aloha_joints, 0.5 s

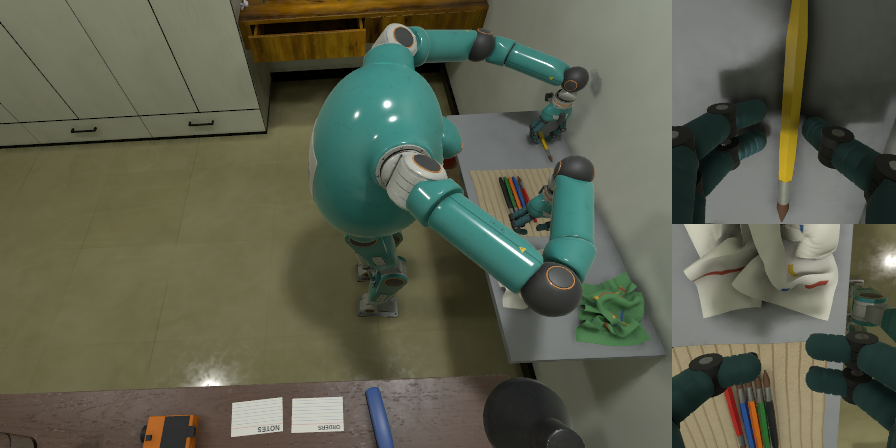R joints 77 76 -64 127 -87 87 68, 357 -234 961, -1 0 -100, -100 1 1, 26, tips 0 -23 129, 12 21 131, -12 21 130. L joints 72 41 -59 67 -105 86 38, 568 199 848, 1 -2 -100, 100 1 1, 24, tips 0 21 146, 12 -20 146, -12 -20 147. Torso joints 483. Base. Camera -124 -741 1840, -3 53 -85, 100 -2 -5
[1.262, 0.711, -1.030, 1.164, -1.836, 1.506, 0.667, 0.19, 0.000, 0.021, 0.146, 0.012, -0.020, 0.146, -0.012, -0.020, 0.147, 1.342, 1.325, -1.122, 2.209, -1.519, 1.520, 1.190, 0.21, 0.000, -0.023, 0.129, 0.012, 0.021, 0.131, -0.012, 0.021, 0.130, 0.483, 0.000, 0.000, 0.000]

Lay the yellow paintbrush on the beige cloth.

[1.251, 0.728, -1.028, 1.206, -1.836, 1.510, 0.689, 0.19, 0.000, 0.021, 0.145, 0.012, -0.020, 0.146, -0.012, -0.019, 0.146, 1.342, 1.325, -1.122, 2.209, -1.519, 1.520, 1.190, 0.21, 0.000, -0.023, 0.129, 0.012, 0.021, 0.130, -0.012, 0.021, 0.130, 0.483, 0.000, 0.000, 0.000]
